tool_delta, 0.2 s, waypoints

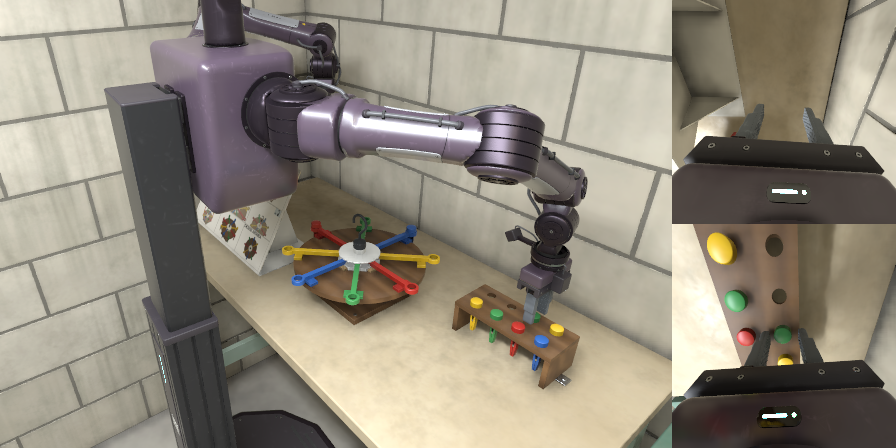R 407 647 811, 0 100 0, 79 0 61, 40. L -36 472 1433, 0 100 0, 84 0 55, 56. Base. Camera 743, 0 47 88, 100 1 0

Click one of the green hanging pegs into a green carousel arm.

R501500505500500500460 L501500500500500501500 B500500500
